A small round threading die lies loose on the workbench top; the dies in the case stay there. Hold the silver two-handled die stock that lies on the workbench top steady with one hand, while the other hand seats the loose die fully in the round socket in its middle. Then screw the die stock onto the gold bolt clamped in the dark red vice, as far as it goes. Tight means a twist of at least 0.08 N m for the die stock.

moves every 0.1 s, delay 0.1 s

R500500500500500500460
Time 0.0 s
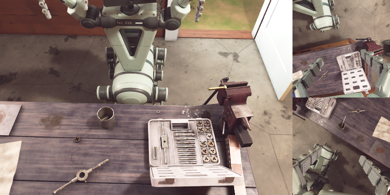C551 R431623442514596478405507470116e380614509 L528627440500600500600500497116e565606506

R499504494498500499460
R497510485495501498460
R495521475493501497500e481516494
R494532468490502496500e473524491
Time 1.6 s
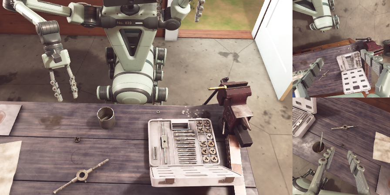C551 R426682396519580443403506476044e359641495 L528627440500600500600500497116e565606506

R502546472495503502500e507508481
R505545472496503502500e511506478
R506540476497504502500e511509477
R507529483497503502500e508512480
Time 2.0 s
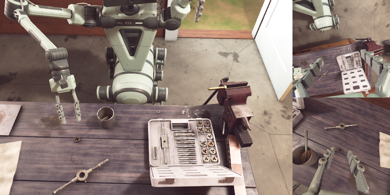C551 R427702383514577438402502481044e363645487 L528627440500600500600500497116e565606506

R505517491e504511487
R502506496
hold
hold
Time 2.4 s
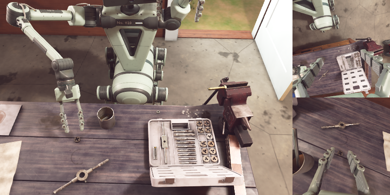C551 R429708380512576436402500482044e365649481 L528627440500600500600500497116e565606506

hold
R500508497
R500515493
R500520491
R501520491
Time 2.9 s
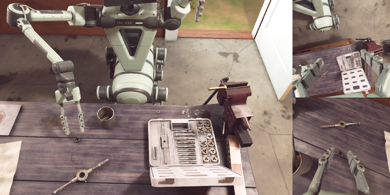C551 R429711378512576436402500482044e365650479 L528627440500600500600500497116e565606506

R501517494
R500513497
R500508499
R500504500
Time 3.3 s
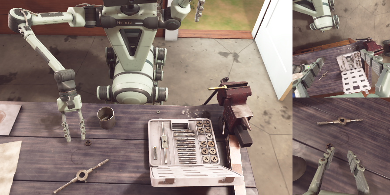C551 R429719375512576436402500482044e366653476 L528627440500600500600500497116e565606506

hold
hold
R500500500
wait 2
R502493500
R507486498
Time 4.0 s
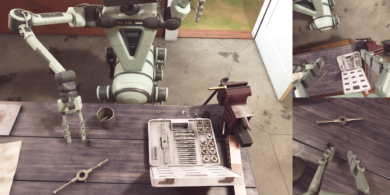C551 R429720375512576436402500482044e366654476 L528627440500600500600500497116e565606506

R518485494e515488492
R527489492
R525492492
R518494495
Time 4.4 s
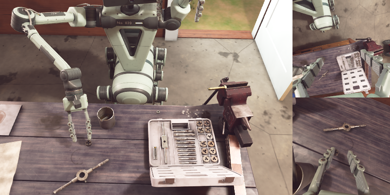C551 R438714373512576436402500482044e372650473 L528627440500600500600500497116e564606506

R509497497
R503499499
hold
hold
hold
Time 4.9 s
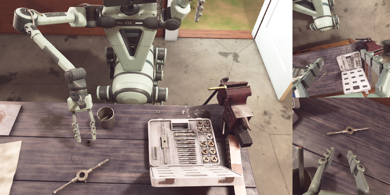C551 R441713372512576436402500482044e376649470 L528627440500600500600500497116e564606506

R501506500
R501512500
R501515500
R501515500
R500510500
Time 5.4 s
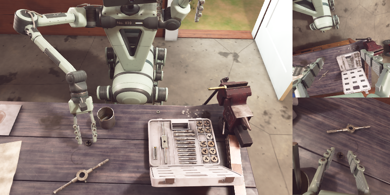C551 R441717372512576436402500482044e376651469 L528627440500600500600500497116e565606506

R500506500
hold
R500501500
hold
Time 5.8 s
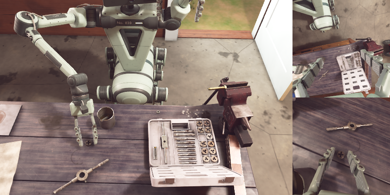C551 R442720372512576436402500482044e376652468 L528627440500600500600500497116e565606506

hold
R500500500500500500460
R500500500500500500460
R500500500500500500460
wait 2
R500500500500500500462
hold
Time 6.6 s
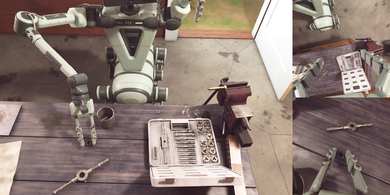C551 R442720372512576436402500482026e376652468 L528627440500600500600500497116e564606506

hold
hold
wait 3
R499496499 L495502499502498503460
R499491498500500498500 L490505497504497507460
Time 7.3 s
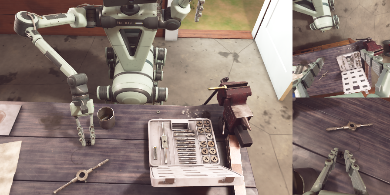C551 R442720372512576436402500482023e376652468 L528627440500600500600500498116e564606506

R499484498500499494500 L488506495507495510460e507509484
R499480498500498490500 L487506495508493513500e513514478
R500480499500498488500 L486508494509493515460e517518476
R502482501500498488500 L486508493509493515460e518520475
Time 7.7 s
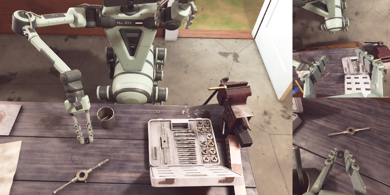C551 R441713371521574437403511481023e373653471 L522630438482598510598517507089e567610499

R503482502500498488500 L485508491509492515460e516519477
R504480503500497488500 L484509490509492515465
R504479504500497488500 L483509489509493515500
R505479504500497487500 L482509489508493515500
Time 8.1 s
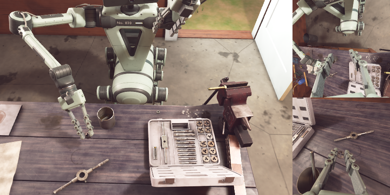C551 R443704372537569438407529477023e367656475 L515634434459589520591536522048e574618490

R506479505500497487500 L483510488508492515500
R506478506499497488500 L483511487509492515500
R508477508499497488500e491505508 L482511486508491515500
R508478508500497488500e492505507 L481511486508491514500
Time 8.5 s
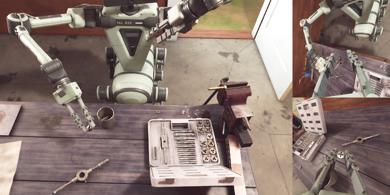C551 R445694374552560439415545473023e362660478 L507638428438575524577551538041e579624485

R508477509500497488500e492507507 L482511486508492514500
R509478509500497487500 L482511485508492515500
R510477510499496487500 L483511485508491515500e512515496
R510476511499496488500 L483511485507491515500e511514497
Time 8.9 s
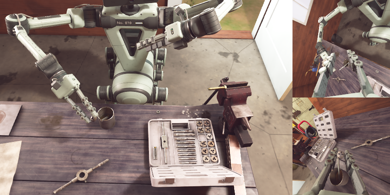C551 R449684378565549442427561469023e358662481 L499643422421556524559560554041e584631481

R510476511499496488500 L483511486507491514500
R510477512499496488500 L485511486508491514500
R511478512499496488500 L485510486508490515500
R511478513499496488500 L486510486507490515500
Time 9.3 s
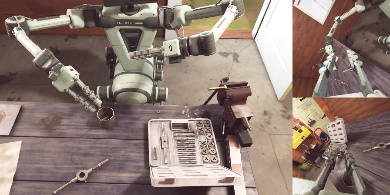C551 R454674384576535445441572464023e356667483 L492648416408534517536563568041e588638479

R511479514499496488500 L487510487507491514500
R510479513499496487500 L488510488507491514500
R510480514499496488500 L489509488507490514500e510519498
R510482514498496488500 L490509489508490514500e509519498
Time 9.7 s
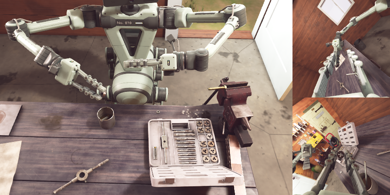C551 R458664390584519449457581460023e354671484 L486652410401512506512560579041e593648477

R510483514498495488500 L492508490508490514500e510522498
R509485513498495488500 L493508491507490514500
R508487513498495488500 L495507492507490514500
R507490513498495489500 L496506494507491514500
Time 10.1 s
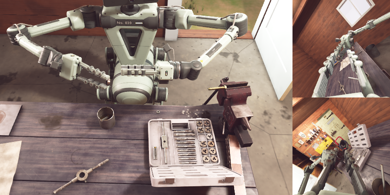C551 R462657396589503455475586456023e353678484 L482656406401491491488550585041e597657476

R505493512498496491500 L499505495506493511500
R504496511499497494500 L500505496504495508500
R502498506 L500503498502497504500
R501499502500500499500
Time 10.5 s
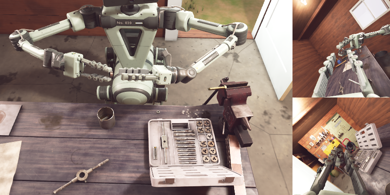C551 R464654401591491459488587453023e353686484 L481658403405477480472540587041e600668475

hold
hold
hold
L494499499500500501500
L488497499
